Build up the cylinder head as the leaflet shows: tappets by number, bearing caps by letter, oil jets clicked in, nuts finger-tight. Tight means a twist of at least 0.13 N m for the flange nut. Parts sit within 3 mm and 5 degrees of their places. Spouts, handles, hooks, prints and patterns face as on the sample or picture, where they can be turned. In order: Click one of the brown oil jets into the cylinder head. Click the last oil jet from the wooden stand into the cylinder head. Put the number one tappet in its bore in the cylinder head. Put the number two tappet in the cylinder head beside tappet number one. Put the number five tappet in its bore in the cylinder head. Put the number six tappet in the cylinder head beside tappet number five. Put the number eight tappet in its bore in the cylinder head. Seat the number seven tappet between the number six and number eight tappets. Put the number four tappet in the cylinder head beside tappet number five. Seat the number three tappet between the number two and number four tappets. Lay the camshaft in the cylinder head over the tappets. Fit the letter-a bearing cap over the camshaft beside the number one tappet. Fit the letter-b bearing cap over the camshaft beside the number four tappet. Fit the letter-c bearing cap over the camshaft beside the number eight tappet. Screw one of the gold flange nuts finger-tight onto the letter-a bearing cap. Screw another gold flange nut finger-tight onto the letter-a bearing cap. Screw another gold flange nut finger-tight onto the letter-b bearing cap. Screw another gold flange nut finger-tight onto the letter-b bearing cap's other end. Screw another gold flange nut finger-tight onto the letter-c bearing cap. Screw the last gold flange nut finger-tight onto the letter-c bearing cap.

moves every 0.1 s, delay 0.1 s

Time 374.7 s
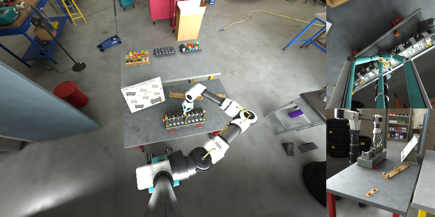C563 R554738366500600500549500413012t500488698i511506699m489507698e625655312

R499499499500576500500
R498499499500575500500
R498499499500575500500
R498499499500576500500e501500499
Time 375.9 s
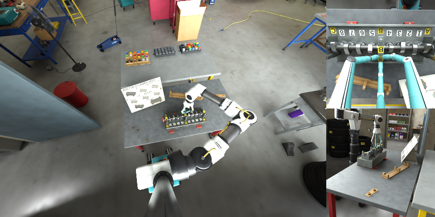C563 R554738366500600500407500537012t500488698i510506699m489506698e624656312

hold
hold
hold
R499499500501498500500t500506498i491497497m508495497
R499499499501497500500t500501500i500500501m500500501
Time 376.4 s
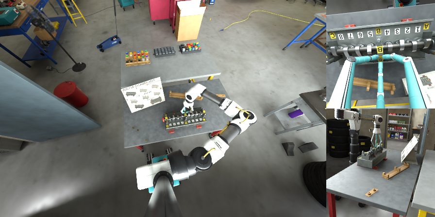C563 R554738366500600500409500542012t500488698i510506699m489506698e624656313

R499499499500494500500t500499500i501501500m499501500
R499499499500488500500t500499500i501501500m499501500
R499499499500469499500t500498499i501501499m498501499
R499498499500449499500t500498500i502501500
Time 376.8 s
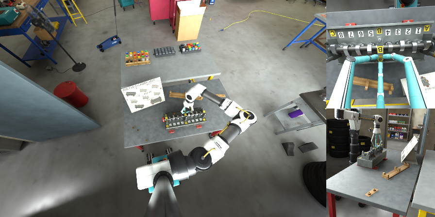C563 R554738366499600500407500536016t500486699i512507699m487507699e625656312

R499498499500434500500e502497498
R499498499500428500500
R499498499501426500500
R499498499501425500500t500501500
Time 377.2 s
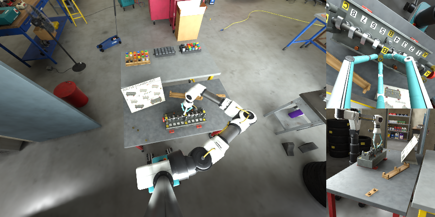C563 R554738366500600500404500473020t500483699i514508699m486508698e624656313

R499499498500425500500t500500499i501501500
R500498499500424500500t500499500i502501500m499501501
R499498499500425500500t500498501e502498498
R499498499501425500500t500498501m498501501
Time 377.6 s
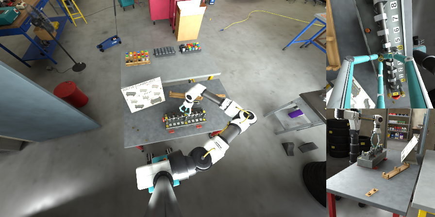C563 R554738366500600500457500410021t500484698i515509699m486508698e625656312

R499498498501425500500
R499498498501425500500
R500499498500425499500
R499499499500425499500e501499499
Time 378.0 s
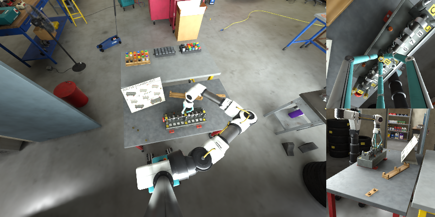C563 R554738366499600500540500408024t500482699i516509699m484509699e625656312

R499498499500425500500
R499498499500425500500
R499498499500425500500
R499498499501424500500
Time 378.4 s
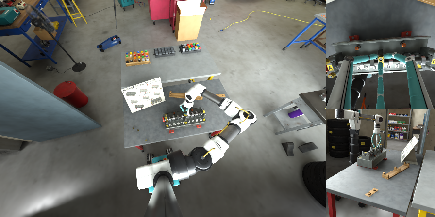C563 R554738366500600500595500470024t500482699i516509699m484509699e625656313

R499498499500424500500e502499498
R499498498500425500500
R499498498500425500500
R499498499500425500500
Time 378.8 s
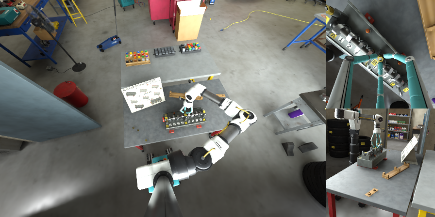C563 R554738366500600500585500553024t500482699i516509699m484509699e625656313

R499499499500425500500e502498498
R499499499500429500500
R499498499500449500500
R499498498500471500500
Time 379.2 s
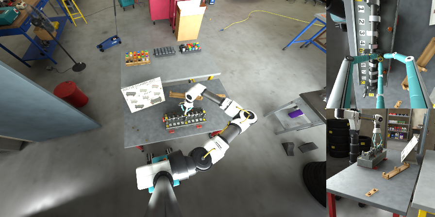C563 R554737366500600500517500599024t500482699i516509699m484509699e625655313

hold
hold
R499499499
hold
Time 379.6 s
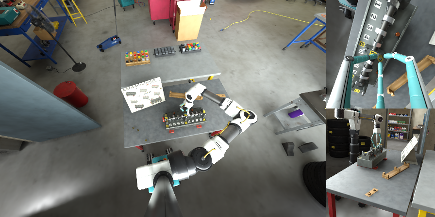C563 R554737366500600500492500600024t500482699i516509699m484509699e625655312

R499499499500498500500t500504500i496498500m504498500
R499499499500493500500
R499499499500492500500t500504500i496498500m504498500
Rt500504500i496498500m504498500
R499498499501499500500t500499500i496498500m504498500
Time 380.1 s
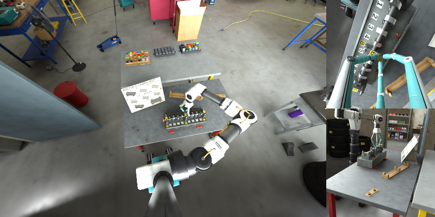C563 R554737366500600500486500599016t500485699i512507699m487507699e625655313

R499498499501502500500t500499500i499500500m500501500
R500499499500507500500t500506498i494496497m507496497
R500499499500513500500t500513496i486492494m514492494
R500499499500528500500t500516494i481489491m520489491
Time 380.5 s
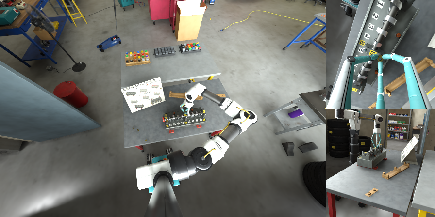C563 R554737366500600500487500599015t500485699i511506700m488507700e625655312

R499499499500547500500t500510497i486493495m513493495
R499499499500562500500t500510497e501498499
R499498499500571500500i486494495m511492496
R499498499500574500500
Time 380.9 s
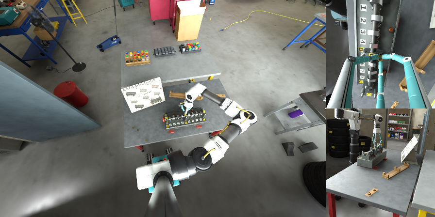C563 R554737366500600500531500595012t500487699i511505699m490507699e625655312

R499499499500575500500
R499499499500575500500
R499499499500575500500
R499499499500575500500m513492495e502498498
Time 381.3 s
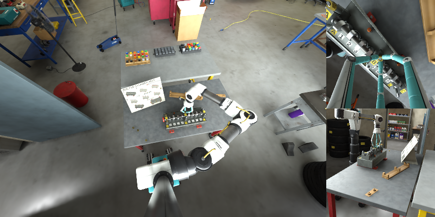C563 R554737366500600500592500540012t500487699i510506699m489507699e625655312

R499499499500575500500
R499499499500575500500
R499499499500575500500
R499499499500575500500t500511496i485492493m515490493
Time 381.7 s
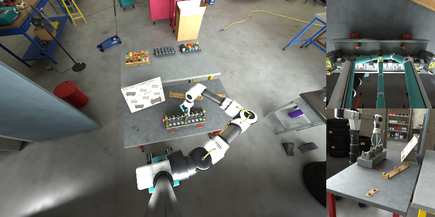C563 R554737366500600500591500458012t500487699i510506699m489507699e625655313

R499499499500575500500t500512496i483491493m517488493
R499499499500575500500t500513495i482490492m518488492
R499499499500576500500i481490491m518487491e500500499
R499499499500576500500
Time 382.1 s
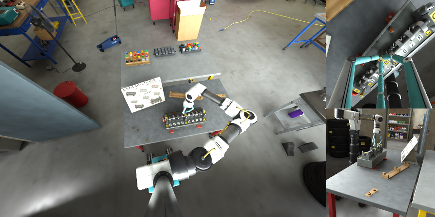C563 R554737366500600500528500404012t500488699i510506699m489507699e625656312

R498499499500575500500t500511497i482491493m516488493
R499499499500575500500t500510497i485493494m514490494
R499499499500575500500t500511496i483492493m516489493e501498499
R499499500500575500500t500513495i480490492m518488492
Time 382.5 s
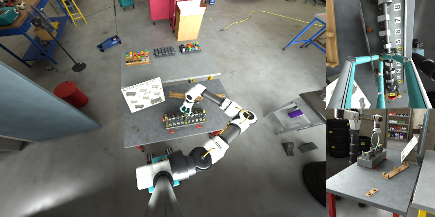C563 R554738366500600500445500416012t500488699i510506699m490507699e625657313

R499499500500575500500
R499499499500575500500i481491492
R499499499500576500500i480491492m517487492
R499499499500563500500
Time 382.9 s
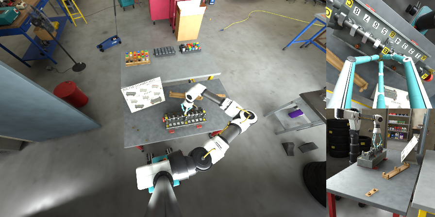C563 R554738366500600500401500486012t500488698i511506699m490507699e625656312

R499499499500540500500
Rt500511497i482493493m514490494
Rt500509497i485494494m511491495
hold
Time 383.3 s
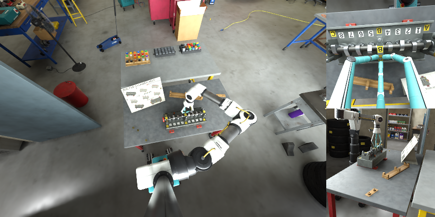C563 R554738366500600500408500540012t500488699i510506699m490507699e625656312

hold
R499499500500499500500t500507498i489496496m509494496
R499499500500498500500t500502499i496499499m503498499
R499499499500495500500t500499500i501500500m499500500
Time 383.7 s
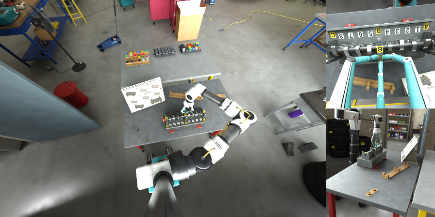C563 R554738366500600500409500541012t500487699i510506699m490506699e625656312

R499499499500488499500t500499500i501501500m499501500
R499499499500469499500t500499500i501501500m498501500
R499499499500448500500t500498500i501501500m498501500e502496498
R499499499500433500500t500497500i502501500m498501500
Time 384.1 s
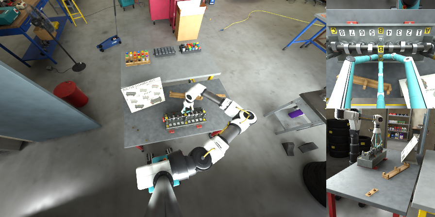C563 R554738366500600500404500528016t500485699i513508699m488507699e624656313

R500499499500426500500m498501500
R500499498500424500500t500499500
R499499498500424500500t500501500
R499498498501424500500t500501500i501500500m499501500
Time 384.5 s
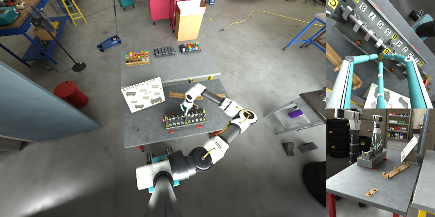C563 R555738366500600500412500452021t500482699i514509699m486509699e625656313

R499498499501424500500t500499500m499501500e501499498
R499498499501423500500
R499499499500423499500m499500500
R499499498500423499500i501501500
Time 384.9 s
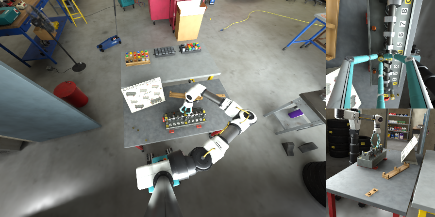C563 R554738366500600500480500402023t500482699i515509699m485509699e625656312

R499499498500424499500
R499498498500424500500e502497498
R499498499500424500500
R499498499500424500500
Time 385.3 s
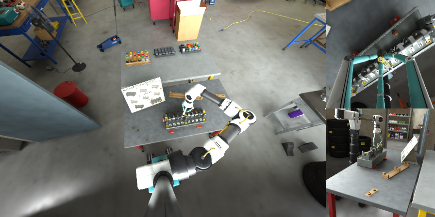C563 R554739366500600500562500422024t500482699i516510700m484509699e624657313

R499498499500424500500
R499498499500423500500
R499498499500423500500
R499499499500423500500e502497498
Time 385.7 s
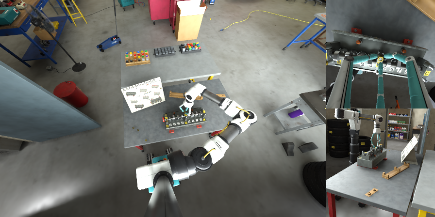C563 R554738366500600500600500497024t500482699i516510700m484509699e625656313

R499499499500424500500
R499499499500424500500
R499498498500424500500
R500499498500424500500
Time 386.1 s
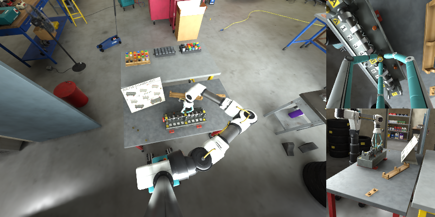C563 R554738366500600500567500574024t500482699i516510700m484509699e625655313

R500498499500427500500
R499498499500447500500
hold
hold
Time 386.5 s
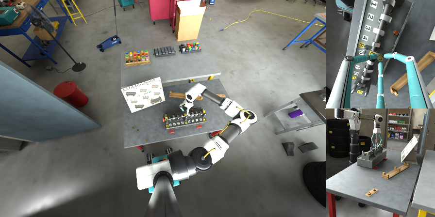C563 R554737366500600500493500600024t500482699i516510700m484509699e625655312

hold
hold
hold
R499499499501499500500t500504500i496497500m504498500
R499499499501498500500
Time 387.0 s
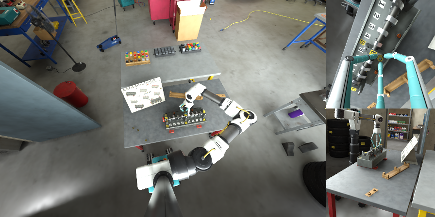C563 R554737366500600500484500599024t500482699i516510700m484509699e625656312

Ri496497500m504498500
R500499498500500499500t500499500i495498500m504498500
R499499498500502499500i495498500m504497500
R499499498500504500500i499500500m500499500
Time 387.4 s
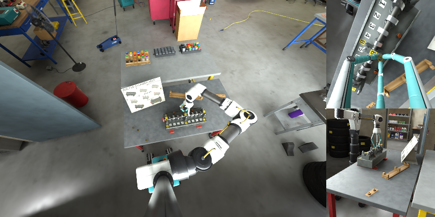C563 R554738366500600500482500598016t500484699i512507700m489507700e625656312

R499499498500510500500t500506499i493496497m506496497
R499499498500519500500t500512497i486492494m514492494
R499499498500538500500t500515495i481489491m519489491e501497499
R499499499500555500500i480489491m518488492
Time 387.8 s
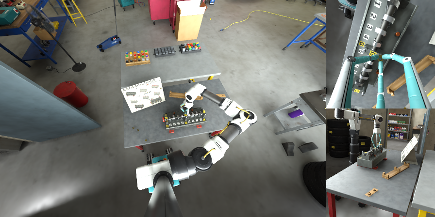C563 R554738366500600500496500600012t500487699i511506700m490507699e625656312

R499498499500568500500
R499498499500573500500
R499499499500574500500i480490492
R499499499501575500500
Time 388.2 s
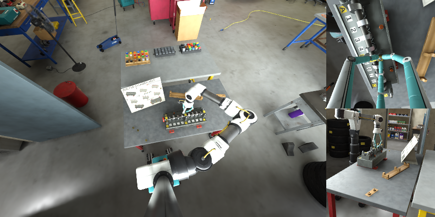C563 R554738366500600500565500576012t500487698i510505699m490507699e624655313

R499499498501575500500e502500497
R499499498501575500500
R498499499500575500500
R498499499500575501500
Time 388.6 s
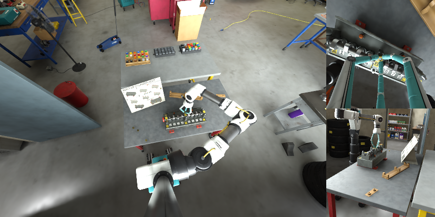C563 R554739366500600500600500501012t500487698i510506699m490507699e624656313

R498499499500575500500e501500499
R499499499501575500500t500511496i481491492m517487492
R498499499501575500500
R498499499501576500500
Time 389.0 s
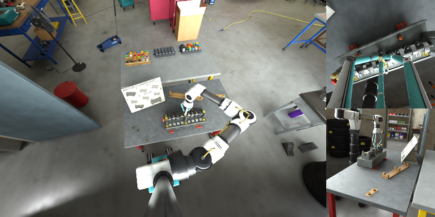C563 R554739366500600500567500425012t500488698i510506699m490507699e624656313

R499499499500576500500e502500498
R499499499500575500500
R498499500500575500500i480491491
R499499500501575500500
